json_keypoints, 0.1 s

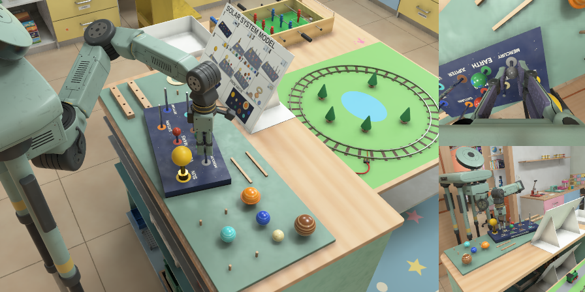R 589 -156 108, 0 1 -100, -71 -71 0, 21. Base. Camera -17 -914 1029, 48 55 -69, 75 -66 0
{"arm": {"points": [589.3, -156.6, 228.2, 603.9, -141.4, 108.3, 574.6, -170.5, 108.1]}, "base": [0.0, 0.0, 0.000]}

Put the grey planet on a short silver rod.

{"arm": {"points": [589.2, -156.4, 227.2, 596.3, -148.8, 107.3, 582.1, -162.9, 107.2]}}
